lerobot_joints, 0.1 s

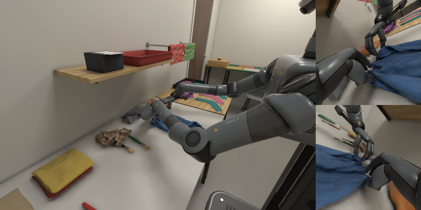R joints 35 35 -29 74 90 -50 -46, 669 -118 819, 10 37 -93, 54 76 36, 21, tips 17 28 124, 25 65 124, 6 65 124, -14 65 121. L joints 43 26 -42 72 80 -39 -32, 674 -10 820, 10 -37 -92, -54 76 -36, 21, tips 17 -28 123, 25 -65 124, 6 -66 124, -14 -65 121. Torso joints 643. Base. Camera 232 672 1317, 47 -77 -43, -85 -53 2
{"right_j1.pos": 35.5, "right_j2.pos": 34.6, "right_j3.pos": -29.4, "right_j4.pos": 74.2, "right_j5.pos": 89.8, "right_j6.pos": -49.7, "right_j7.pos": -46.1, "right_grip.pos": 21, "right_thumb_x.pos": 17.2, "right_thumb_y.pos": 28.2, "right_thumb_z.pos": 123.8, "right_index_x.pos": 25.2, "right_index_y.pos": 65.3, "right_index_z.pos": 124.4, "right_middle_x.pos": 5.6, "right_middle_y.pos": 65.3, "right_middle_z.pos": 124.5, "right_ring_x.pos": -14.2, "right_ring_y.pos": 65.1, "right_ring_z.pos": 121.0, "left_j1.pos": 43.1, "left_j2.pos": 25.5, "left_j3.pos": -41.8, "left_j4.pos": 71.6, "left_j5.pos": 80.4, "left_j6.pos": -39.3, "left_j7.pos": -31.8, "left_grip.pos": 22, "left_thumb_x.pos": 17.0, "left_thumb_y.pos": -27.9, "left_thumb_z.pos": 123.2, "left_index_x.pos": 25.1, "left_index_y.pos": -64.8, "left_index_z.pos": 124.5, "left_middle_x.pos": 5.6, "left_middle_y.pos": -65.7, "left_middle_z.pos": 124.1, "left_ring_x.pos": -14.2, "left_ring_y.pos": -65.3, "left_ring_z.pos": 121.0, "t1.pos": 642.9, "forward.pos": 0.0, "left.pos": 0.0, "turn_left.pos": 0.0}

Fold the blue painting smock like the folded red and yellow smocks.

{"right_j1.pos": 36.0, "right_j2.pos": 34.7, "right_j3.pos": -29.3, "right_j4.pos": 74.1, "right_j5.pos": 89.8, "right_j6.pos": -50.0, "right_j7.pos": -45.8, "right_grip.pos": 21, "right_thumb_x.pos": 17.0, "right_thumb_y.pos": 27.9, "right_thumb_z.pos": 123.2, "right_index_x.pos": 24.9, "right_index_y.pos": 65.7, "right_index_z.pos": 124.6, "right_middle_x.pos": 5.6, "right_middle_y.pos": 65.4, "right_middle_z.pos": 124.3, "right_ring_x.pos": -14.4, "right_ring_y.pos": 64.8, "right_ring_z.pos": 120.9, "left_j1.pos": 43.5, "left_j2.pos": 25.7, "left_j3.pos": -41.6, "left_j4.pos": 71.9, "left_j5.pos": 80.4, "left_j6.pos": -39.7, "left_j7.pos": -31.3, "left_grip.pos": 22, "left_thumb_x.pos": 17.0, "left_thumb_y.pos": -28.0, "left_thumb_z.pos": 123.2, "left_index_x.pos": 25.4, "left_index_y.pos": -65.6, "left_index_z.pos": 124.8, "left_middle_x.pos": 5.6, "left_middle_y.pos": -65.6, "left_middle_z.pos": 124.1, "left_ring_x.pos": -14.4, "left_ring_y.pos": -65.7, "left_ring_z.pos": 121.2, "t1.pos": 643.0, "forward.pos": 0.0, "left.pos": 0.0, "turn_left.pos": 0.0}
